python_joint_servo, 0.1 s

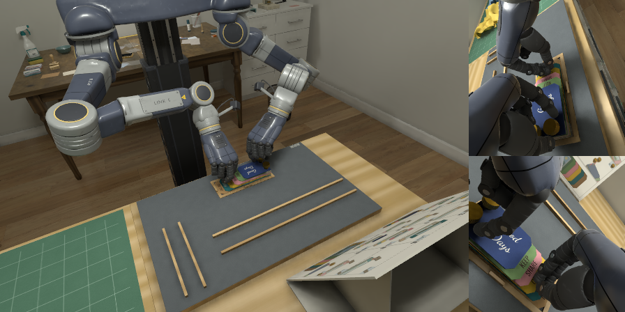R joints 14 77 -103 110 37 -89 91, 410 4 45, 0 -10 -99, 99 14 -1, 0, tips 14 41 124, 23 48 124, 6 49 125, -10 43 58, -21 41 52. L joints 62 54 -83 110 77 -75 -33, 401 122 65, 1 0 -100, -27 96 0, 9, tips 5 -29 125, 25 -63 126, 7 -45 69, -10 -41 62, -21 -41 55. Torso joints 530. Base. Camera 955 -198 571, -73 31 -61, 44 90 -6
right.servo_j([0.243, 1.343, -1.794, 1.914, 0.644, -1.549, 1.589])
right.gripper.move(0.000)
right.move_thumb(0.014, 0.041, 0.124)
right.move_index(0.023, 0.048, 0.124)
right.move_middle(0.006, 0.049, 0.125)
right.move_ring(-0.010, 0.043, 0.058)
right.move_little(-0.021, 0.041, 0.052)
left.servo_j([1.078, 0.951, -1.443, 1.918, 1.351, -1.316, -0.579])
left.gripper.move(0.009)
left.move_thumb(0.005, -0.029, 0.125)
left.move_index(0.025, -0.063, 0.126)
left.move_middle(0.007, -0.045, 0.069)
left.move_ring(-0.010, -0.041, 0.062)
left.move_little(-0.021, -0.041, 0.055)
torso.move(0.530)
base.move(0.000, 0.000, 0.000)

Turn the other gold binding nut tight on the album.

right.servo_j([0.243, 1.336, -1.809, 1.907, 0.639, -1.543, 1.589])
right.move_thumb(0.016, 0.047, 0.122)
right.move_middle(0.006, 0.047, 0.124)
right.move_ring(-0.010, 0.043, 0.057)
left.servo_j([1.076, 0.952, -1.442, 1.916, 1.353, -1.317, -0.579])
left.gripper.move(0.014)
left.move_thumb(0.017, -0.026, 0.124)
left.move_index(0.015, -0.065, 0.126)
